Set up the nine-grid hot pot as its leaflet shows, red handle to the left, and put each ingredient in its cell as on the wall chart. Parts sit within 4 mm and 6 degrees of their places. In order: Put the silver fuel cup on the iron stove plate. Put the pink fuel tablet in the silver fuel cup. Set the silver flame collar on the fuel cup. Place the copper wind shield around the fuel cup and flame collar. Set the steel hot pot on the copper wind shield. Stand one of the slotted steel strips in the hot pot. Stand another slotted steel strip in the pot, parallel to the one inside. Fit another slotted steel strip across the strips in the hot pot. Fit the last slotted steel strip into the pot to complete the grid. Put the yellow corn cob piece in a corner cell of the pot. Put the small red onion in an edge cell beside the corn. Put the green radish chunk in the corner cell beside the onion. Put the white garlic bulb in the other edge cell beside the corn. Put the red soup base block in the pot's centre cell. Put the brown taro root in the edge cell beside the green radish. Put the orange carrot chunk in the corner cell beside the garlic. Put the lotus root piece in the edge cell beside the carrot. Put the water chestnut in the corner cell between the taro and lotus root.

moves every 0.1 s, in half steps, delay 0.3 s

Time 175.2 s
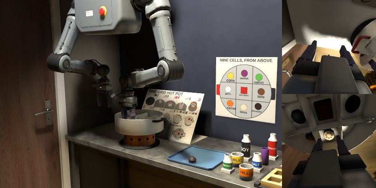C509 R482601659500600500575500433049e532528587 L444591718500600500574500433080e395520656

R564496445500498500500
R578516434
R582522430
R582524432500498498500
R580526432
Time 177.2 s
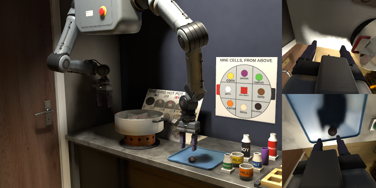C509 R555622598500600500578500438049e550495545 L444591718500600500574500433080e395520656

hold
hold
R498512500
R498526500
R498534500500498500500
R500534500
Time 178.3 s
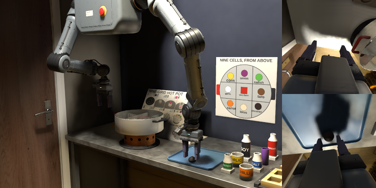C509 R556631596500600500579500438049e547501549 L444591718500600500574500433080e395520656

R500500500500500500483
hold
hold
hold
hold
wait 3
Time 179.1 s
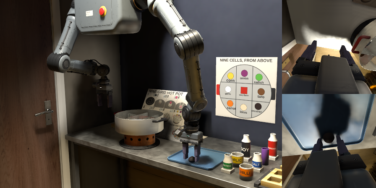C509 R556633596500600500579500438042e547502550 L444591718500600500574500433080e395520656

R500500500500500500495
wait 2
R498476502
R493450505500498500500
R476438519498492500500e522464480
R455440541500484500500
R438442556500478500500
R431442559500476500500
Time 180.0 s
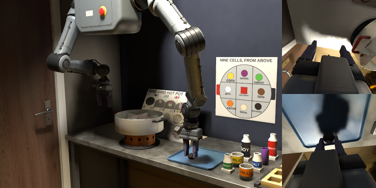C509 R556627597500600500579500439035e548498547 L444591718500600500574500433080e395520656

R429442563500476500500
R431442563500476500500
R431444563500474500500
R431444563500474500500
R429442563500474502500
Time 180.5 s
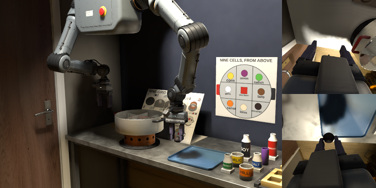C509 R542612609500600500588500453035e550496546 L444591718500600500574500433080e395520656

R431442563500476502500
R429446563500476500500
R427450562500474500500
R427460564498474500500
R429474563498474500500
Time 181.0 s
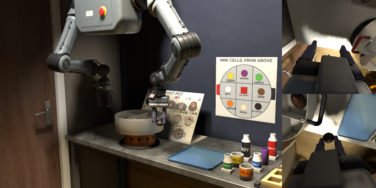C509 R520594628500600500598500478035e542505551 L444591718500600500574500433080e395520656

R440494556500478500500
R455508541500484500500
R476510521500492500500
hold
hold
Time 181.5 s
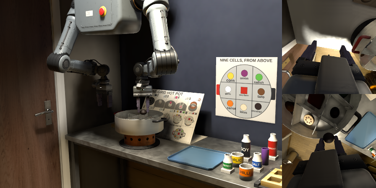C509 R501586645500600500600500502035e525519564 L444591718500600500574500433080e395520656

hold
R498518500
R498538500
R502550500500498500500
R500556500
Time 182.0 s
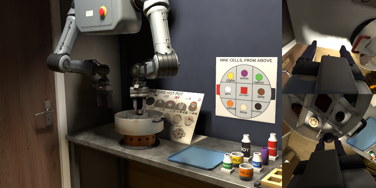C509 R498587648500600500600500506035e526521568 L444591718500600500574500433080e395520656

R500558500
R500556500
R500546498
R500536498
R500530500e522498522
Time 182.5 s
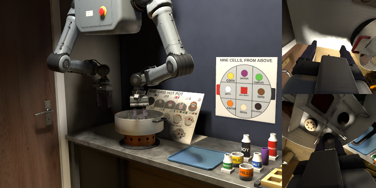C509 R498599648501600500600499506035e543522578 L444591718500600500574500433080e395520656

R500524500502500500510
R500514500500500500503
R500504498
hold
hold
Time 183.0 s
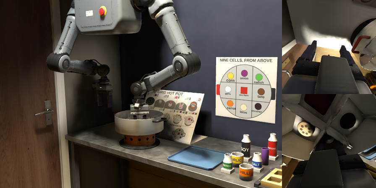C509 R498611648500600500600500506035e550522585 L444591718500600500574500433080e395520656

hold
hold
hold
R500478500
R498452500
R498428500
